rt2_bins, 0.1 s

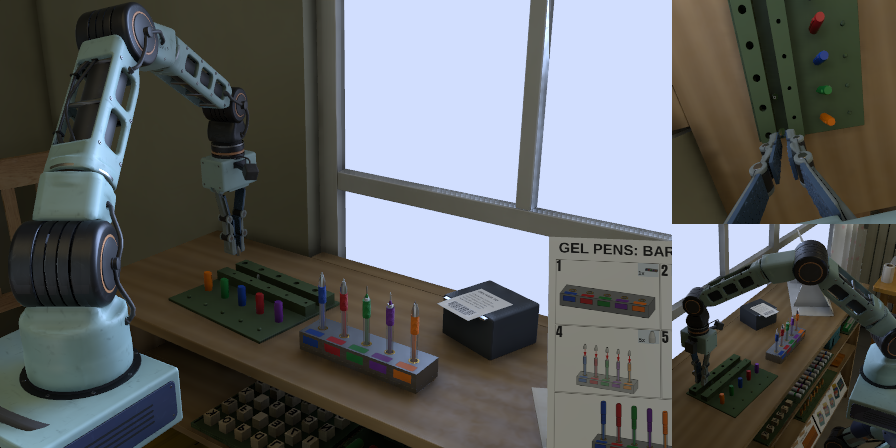R 573 216 81, 1 0 -100, -100 6 -1, 10. Camera -509 -759 644, 78 52 -34, 56 -83 -1

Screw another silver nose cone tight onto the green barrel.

0 122 111 134 128 129 165 254
